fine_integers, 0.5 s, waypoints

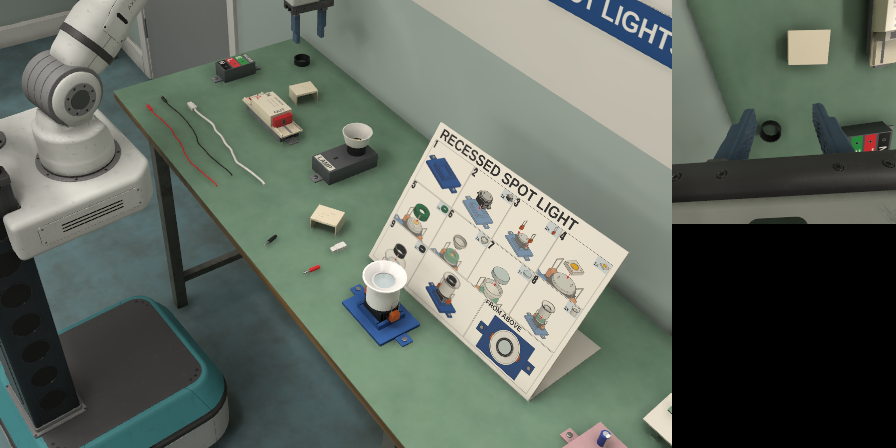R 705 92 142, 0 -1 -100, -99 15 0, 56. Camera -342 -1278 1086, 48 56 -67, 78 -62 4
70479,9247,14177,20393,-23800,38,5631

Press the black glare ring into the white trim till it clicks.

75153,18256,10446,21310,-23025,119,5631
